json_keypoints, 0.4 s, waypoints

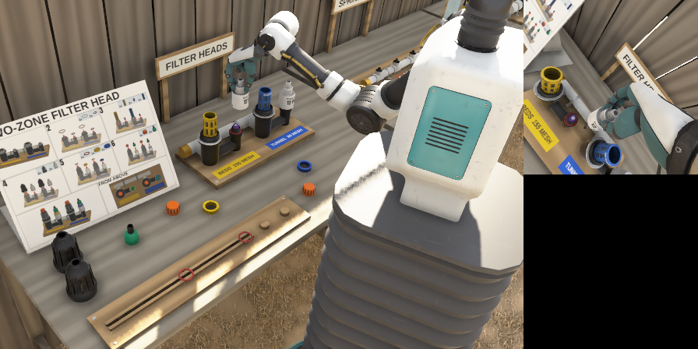R 561 -336 203, 0 0 -100, 100 3 0, 20, tips 15 29 124, 24 63 126, 6 65 125, -10 43 56, -22 42 51. Base. Camera -16 839 987, 29 -70 -65, -90 -43 6
{"arm": {"points": [561.4, -335.9, 322.7, 541.2, -336.8, 202.7, 581.6, -335.6, 202.7], "thumb": [14.7, 28.6, 124.0], "index": [24.1, 63.1, 125.6], "middle": [5.7, 64.8, 125.1], "ring": [-10.4, 42.6, 55.8], "little": [-21.9, 41.6, 51.2]}, "base": [0.0, 0.0, 0.000]}

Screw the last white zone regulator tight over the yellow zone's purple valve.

{"arm": {"points": [546.5, -285.2, 303.5, 533.8, -285.4, 183.5, 559.5, -285.2, 183.5], "thumb": [18.7, 55.6, 114.0], "index": [21.1, 47.1, 119.5], "middle": [5.4, 51.8, 119.9], "ring": [-10.6, 42.8, 55.5], "little": [-21.4, 41.5, 51.2]}, "base": [0.1, 0.0, 0.000]}
